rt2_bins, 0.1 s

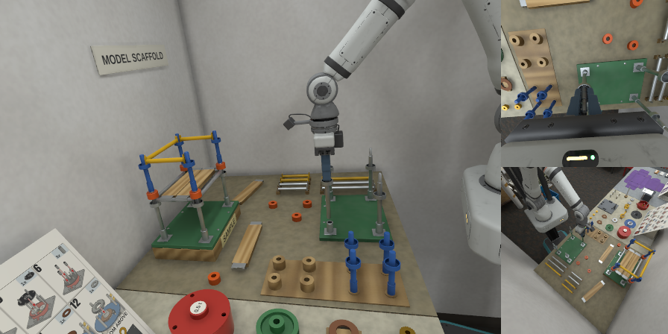R 487 147 993, 0 0 -100, 27 -96 0, 11. Base. Camera 263 864 1317, 50 -79 -35, -86 -49 -14

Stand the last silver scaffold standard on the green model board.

0 128 127 127 128 128 128 255 128 128 128
